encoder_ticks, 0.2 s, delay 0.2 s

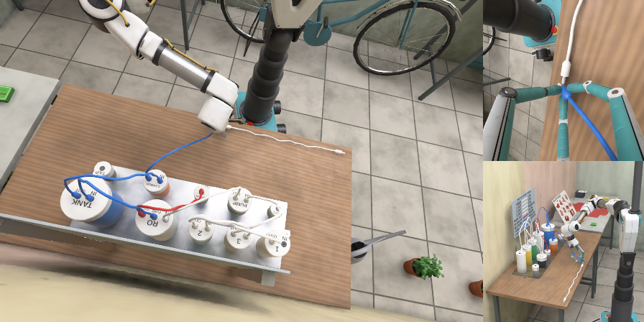R joints 73 69 -100 127 93 -80 94, 303 -269 32, -41 12 -90, 71 -58 -40, 9, tips 0 -9 198, 11 7 199, -10 5 199. Torso joints 369. Base. Camera 808 -358 909, -36 17 -92, 13 98 13
2881,2829,915,3492,3105,1141,3115,9,0,-9,198,11,7,199,-10,5,199,369,0,0,2048

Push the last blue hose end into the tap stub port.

2896,2837,929,3505,3125,1121,3120,5,0,4,192,-10,-5,190,10,-6,190,369,0,0,2048
